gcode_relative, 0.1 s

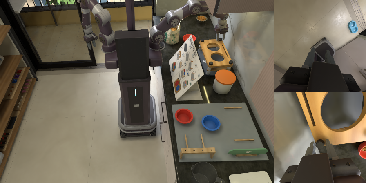R 153 -731 133, 3 -17 -99, 9 98 -17, 38. L 241 365 51, 0 0 -100, 64 -77 0, 36. Base. Camera -1317 -25 1260, 64 1 -77, -4 -100 -4

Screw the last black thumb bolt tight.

T1 G91 G1 X0.0 Y0.0 Z0.0 A-0.2 B1.8 C11.8 S37.5
